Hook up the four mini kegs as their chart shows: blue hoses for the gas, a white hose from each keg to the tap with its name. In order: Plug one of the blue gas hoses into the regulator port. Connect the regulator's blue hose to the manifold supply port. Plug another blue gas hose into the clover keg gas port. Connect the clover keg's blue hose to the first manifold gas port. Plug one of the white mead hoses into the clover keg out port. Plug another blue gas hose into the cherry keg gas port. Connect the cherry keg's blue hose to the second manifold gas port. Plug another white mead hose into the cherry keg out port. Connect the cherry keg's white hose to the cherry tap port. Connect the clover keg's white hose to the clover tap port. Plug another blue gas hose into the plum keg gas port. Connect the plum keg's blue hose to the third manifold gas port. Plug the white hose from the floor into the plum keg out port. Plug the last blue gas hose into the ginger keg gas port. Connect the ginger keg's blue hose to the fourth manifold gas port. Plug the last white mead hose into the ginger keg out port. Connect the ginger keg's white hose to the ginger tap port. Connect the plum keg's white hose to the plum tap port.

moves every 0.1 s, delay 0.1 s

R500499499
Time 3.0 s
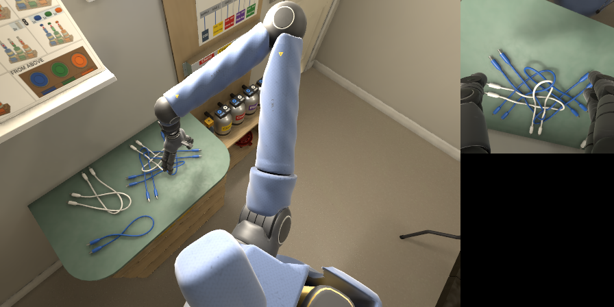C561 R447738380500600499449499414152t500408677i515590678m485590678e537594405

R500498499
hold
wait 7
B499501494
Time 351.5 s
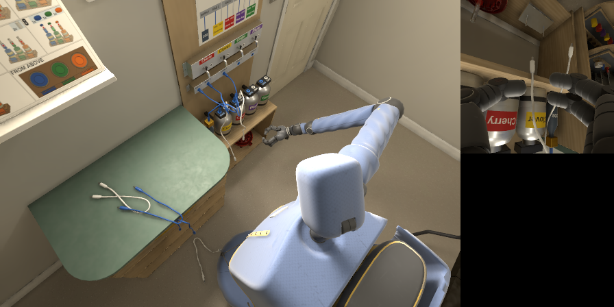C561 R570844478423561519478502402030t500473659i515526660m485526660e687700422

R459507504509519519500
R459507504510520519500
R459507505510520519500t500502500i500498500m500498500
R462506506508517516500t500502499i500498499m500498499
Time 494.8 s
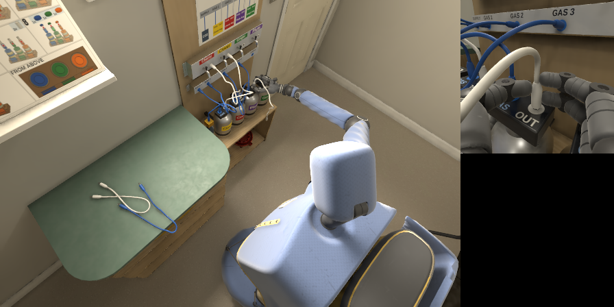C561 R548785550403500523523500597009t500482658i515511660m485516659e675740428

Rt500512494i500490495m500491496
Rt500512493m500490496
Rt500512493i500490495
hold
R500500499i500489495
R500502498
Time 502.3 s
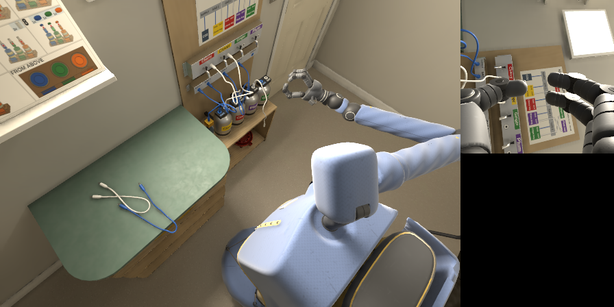C561 R566697461404484525519402510027t500474658i515523660m485524660e734681377

R436519491488498483500e479490552
R435519491488498482500e473493558
R436519490488499482500e467495562
R439517490489499483500e462497563
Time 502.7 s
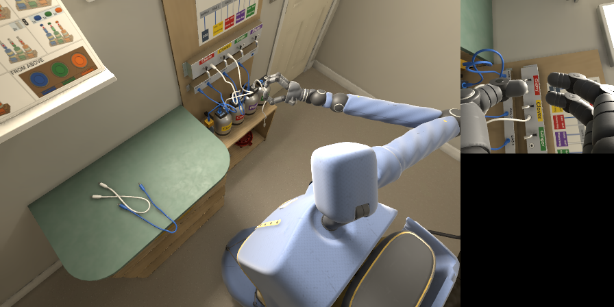C561 R540706457403511522495403525027t500474658i515523660m485524660e722678401

R442517489490499484500
R446515487493498484500
R449514481497497484500
R451512476500496484500
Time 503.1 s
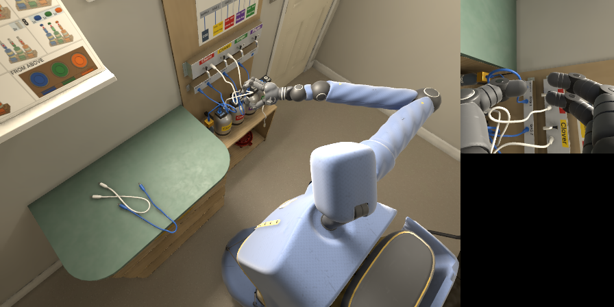C561 R516715452408534517474410536027t500474658i515523660m485524660e701677426

R455510471504495484500e443491552
R459510468506494484500e441488547
R462509466507494485500e438485544
R464509467507494486500e437484539
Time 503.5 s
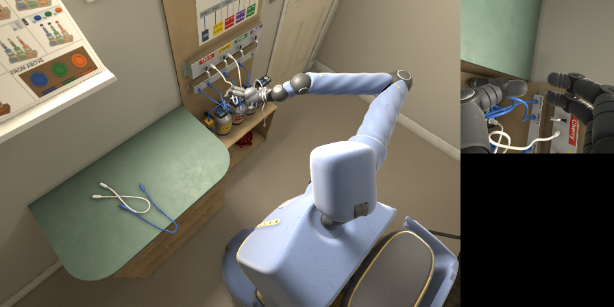C561 R499721439416552513452416527027t500474658i515523660m485524660e676672446

R465508469507494486500e433480536
R466508470507493486500e431479532
R466507470507493487500e426478528
R466508469506493487500e424476523
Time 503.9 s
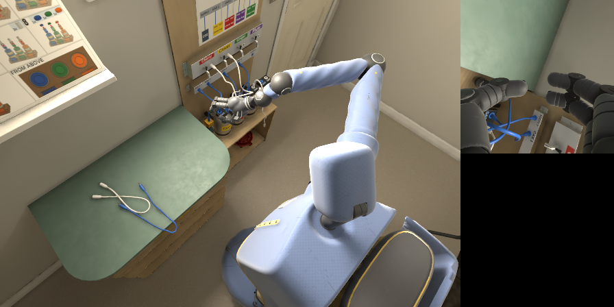C561 R487725428424564511438423515027t500474658i515523660m485524660e653666457

R466508468506492487500e422475518
R466509468506491487500e423476513
R465509468505491487500e422477508
R465510468504491487500e420478502
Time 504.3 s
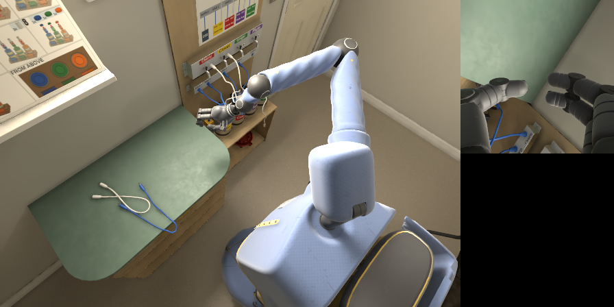C561 R472730414436577509423436499027t500474658i515523660m485524660e612653465

R464509468504491487500e422479498
R463509467505490487500e421480493
R463510466505489487500e421483488
R462510466504489487500e422485483
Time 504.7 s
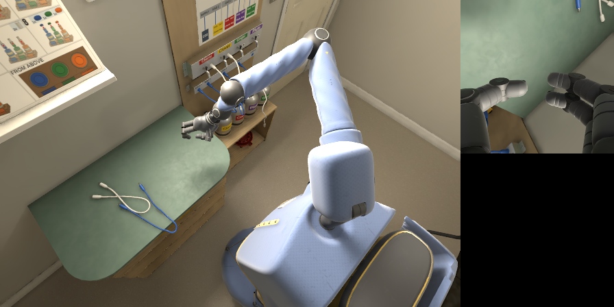C561 R459734402448585507415450485027t500474658i515523660m485524660e586646463

R461510465503489486500e423488479
R459511463502488486500e424491475
R458512462502487486500e426494471
R457512462501486486500e427497467
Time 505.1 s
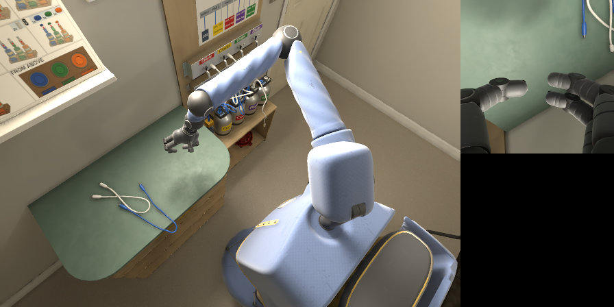C561 R441740385467594503411470466027t500474658i515523660m485524660e546639449

R456512461501486486500e427501462
R456512463500486487500e431501458
R456513464500487488500e435502455
R456512468500488489500e438498450
